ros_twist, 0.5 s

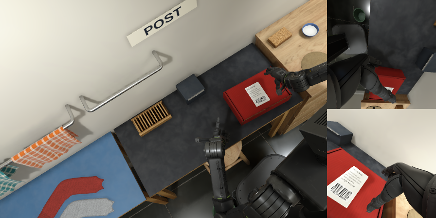R 407 -269 154, 10 6 -99, 95 -29 8, 81, tips 13 -11 103, 18 89 104, 3 89 105, -11 90 102, -23 85 87. L 424 68 186, 58 -77 -27, 28 -13 95, 81, tips 12 10 103, 18 -88 105, 3 -90 105, -11 -90 102, -24 -88 86. Base. Camera 138 340 1502, 38 -10 -92, -67 -72 -19

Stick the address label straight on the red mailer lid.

right_twist: {linear: {x: -0.045, y: -0.116, z: 0.052}, angular: {x: 0.13, y: -0.12, z: 0.00}}
right_gripper: {position: 0.080}
right_thumb: {thumb_x: 0.000, thumb_y: 0.000, thumb_z: 0.000}
right_index: {index_x: 0.000, index_y: 0.000, index_z: 0.000}
right_middle: {middle_x: 0.000, middle_y: 0.000, middle_z: 0.000}
right_ring: {ring_x: 0.000, ring_y: 0.000, ring_z: 0.000}
right_little: {little_x: 0.000, little_y: 0.000, little_z: 0.000}
left_twist: {linear: {x: 0.000, y: -0.001, z: 0.000}, angular: {x: 0.00, y: 0.00, z: 0.00}}
left_gripper: {position: 0.081}
left_thumb: {thumb_x: 0.000, thumb_y: 0.000, thumb_z: 0.000}
left_index: {index_x: 0.000, index_y: 0.000, index_z: 0.000}
left_middle: {middle_x: 0.000, middle_y: 0.000, middle_z: 0.000}
left_ring: {ring_x: 0.000, ring_y: 0.000, ring_z: 0.000}
left_little: {little_x: 0.000, little_y: 0.000, little_z: 0.000}
cmd_vel: {linear: {x: 0.000, y: 0.000}, angular: {z: 0.000}}
